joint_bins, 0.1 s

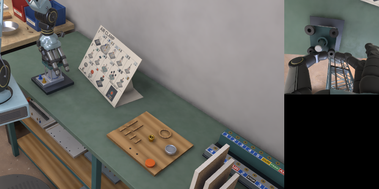R joints -50 14 -15 137 9 29 104, 402 277 163, 0 0 -100, 23 -97 0, 18, tips 0 -22 158, 30 108 169, 0 19 160, -30 111 168. Torso joints 566. Camera -98 -1224 1187, 48 63 -61, 84 -54 10

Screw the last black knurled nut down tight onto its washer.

136 128 136 128 125 128 97 36 128 128 128 128 128 128 128 128 128 128 128 128 128
